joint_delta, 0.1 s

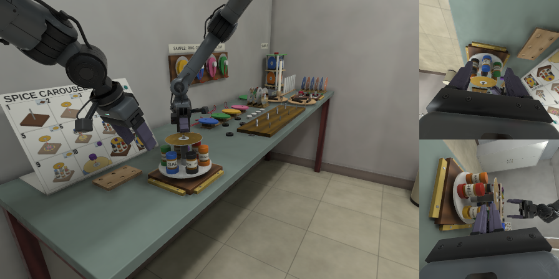R joints 56 22 -119 58 -43 71 83, 287 -73 902, -67 72 -20, -17 11 98, 8. L joints 52 67 -104 130 -34 -22 40, 227 162 953, 0 -45 -89, 100 0 0, 70. Torso joints 593. Base. Camera -257 527 1164, 55 -76 -35, -81 -58 -3

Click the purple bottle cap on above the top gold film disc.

R531515495541492415488535 L500500500500500500500500 B500500500
